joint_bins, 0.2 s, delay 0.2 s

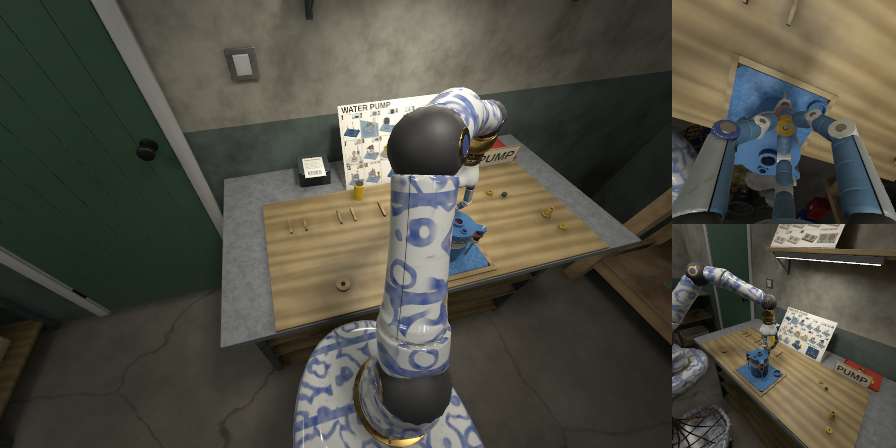R joints 7 33 -46 90 26 67 41, 443 -308 168, 1 0 -100, -15 -99 0, 19, tips 0 -16 146, 17 10 146, -15 9 146. Torso joints 524. Base. Camera 15 131 704, 62 -17 -77, -26 -97 0

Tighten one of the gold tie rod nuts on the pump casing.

118 136 111 128 140 133 204 8 128 128 128 128 128 128 128 128 128 128 128 128 128
